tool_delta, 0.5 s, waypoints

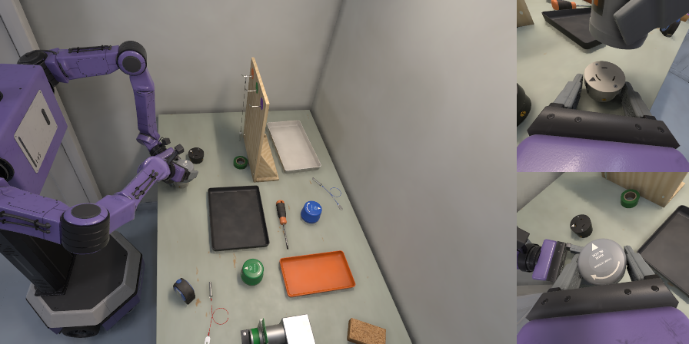R -168 952 807, 36 67 64, 87 0 -49, 74. L -202 1045 839, 67 39 -64, -69 0 -72, 70. Base. Camera 1864, 8 75 65, 99 -11 0

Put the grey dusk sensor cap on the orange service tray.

R497620431479500519490 L501500493500500500518
